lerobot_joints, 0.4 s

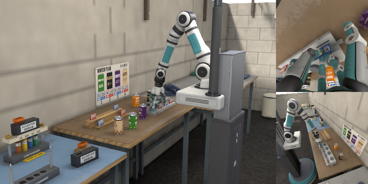R joints 2 19 139 -31 10 25, 454 -40 73, 21 -10 -97, 98 6 21, 2, tips 0 -7 146, 89 -29 145, 6 8 147, -5 8 148, -92 -30 144. Torso joints 712. Base. Camera -679 1888 656, 54 -81 -21, -83 -56 0
{"j1.pos": 2.5, "j2.pos": 19.4, "j3.pos": 138.9, "j4.pos": -30.8, "j5.pos": 10.4, "j6.pos": 24.6, "grip.pos": 1, "thumb_x.pos": 0.0, "thumb_y.pos": -7.2, "thumb_z.pos": 146.4, "index_x.pos": 89.4, "index_y.pos": -29.1, "index_z.pos": 144.8, "middle_x.pos": 6.5, "middle_y.pos": 8.3, "middle_z.pos": 147.2, "ring_x.pos": -5.5, "ring_y.pos": 7.7, "ring_z.pos": 147.9, "little_x.pos": -92.0, "little_y.pos": -29.7, "little_z.pos": 144.3, "t1.pos": 712.2, "forward.pos": 0.0, "left.pos": 0.0, "turn_left.pos": 0.0}

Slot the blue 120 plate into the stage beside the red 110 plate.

{"j1.pos": 1.9, "j2.pos": 21.3, "j3.pos": 138.8, "j4.pos": -41.4, "j5.pos": 9.5, "j6.pos": 35.0, "grip.pos": 0, "thumb_x.pos": 1.0, "thumb_y.pos": 5.7, "thumb_z.pos": 138.5, "index_x.pos": 89.9, "index_y.pos": -29.5, "index_z.pos": 144.9, "middle_x.pos": -1.6, "middle_y.pos": 0.0, "middle_z.pos": 141.0, "ring_x.pos": 3.6, "ring_y.pos": -4.6, "ring_z.pos": 138.6, "little_x.pos": -91.6, "little_y.pos": -29.5, "little_z.pos": 144.5, "t1.pos": 712.2, "forward.pos": 0.0, "left.pos": 0.0, "turn_left.pos": 0.0}
